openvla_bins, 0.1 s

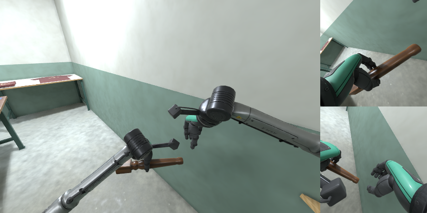R 112 126 447, -1 91 42, -9 -42 90, 34, tips 15 22 124, 21 71 125, 4 71 125, -12 72 122, -28 74 109. L -53 232 494, 0 91 41, 10 41 -91, 29, tips 15 -22 124, 24 -66 125, 6 -67 125, -10 -43 56, -22 -42 51. Base. Head -5 20. Camera 572, 1 -91 -42

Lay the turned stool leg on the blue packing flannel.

128 128 128 128 128 128 90 128 128 128 128 128 128 128 128 128 128 128 128 128 128 128 128 128 128 128 128 128 39 128 128 128 128 128 128 128 128 128 128 128 128 128 128 128 143 128 137 128 128
